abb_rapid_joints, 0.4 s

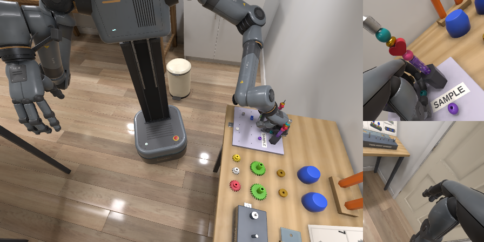R joints 14 28 -3 144 25 -115 29, 459 -244 278, 0 0 -100, 100 0 0, 96, tips 17 -13 122, 29 106 123, 6 107 125, -18 107 121. L joints 16 65 -41 96 24 -80 105, 529 482 13, -4 3 -100, -37 -93 -1, 3, tips 17 -30 108, 25 -57 109, 6 -44 75, -13 -40 66. Torso joints 682. Base. Camera 826 41 639, -57 11 -81, 21 98 -2
T_ROB_R: MoveAbsJ [14.5,28.3,-2.9,143.8,25.0,-115.2,29.5], vmax, fine, tool0;
T_ROB_R: g_MoveTo 96.0;
T_ROB_R: Set_thumb [16.8,-12.7,121.9];
T_ROB_R: Set_index [29.1,105.9,123.5];
T_ROB_R: Set_middle [5.6,107.0,124.6];
T_ROB_R: Set_ring [-18.0,106.8,121.1];
T_ROB_L: MoveAbsJ [16.2,64.8,-41.4,95.7,24.4,-80.0,105.2], vmax, fine, tool0;
T_ROB_L: g_MoveTo 3.4;
T_ROB_L: Set_thumb [17.2,-30.5,107.6];
T_ROB_L: Set_index [24.9,-57.1,109.0];
T_ROB_L: Set_middle [5.6,-43.6,74.8];
T_ROB_L: Set_ring [-13.1,-40.2,66.4];
Set_torso [682.3];
Set_base [0.0,0.0,0.0];

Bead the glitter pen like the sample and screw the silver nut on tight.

T_ROB_L: g_MoveTo 0.0;
T_ROB_L: Set_thumb [18.3,-36.5,105.3];
T_ROB_L: Set_index [24.8,-52.9,106.7];
T_ROB_L: Set_middle [5.6,-43.7,69.6];
T_ROB_L: Set_ring [-13.2,-40.3,61.3];
